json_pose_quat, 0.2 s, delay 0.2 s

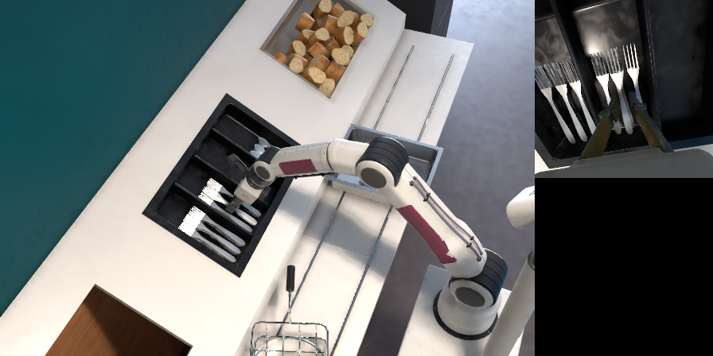R 732 -56 159, 50 0 -87, 0 -100 0, 22. Camera 89 902 1643, 31 -56 -77, -91 -41 -6
{"arm": {"position": [0.732, -0.056, 0.159], "rotation": [0.000, 0.967, -0.001, 0.256], "gripper": 0.022}}

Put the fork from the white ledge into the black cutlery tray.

{"arm": {"position": [0.728, -0.056, 0.165]}}
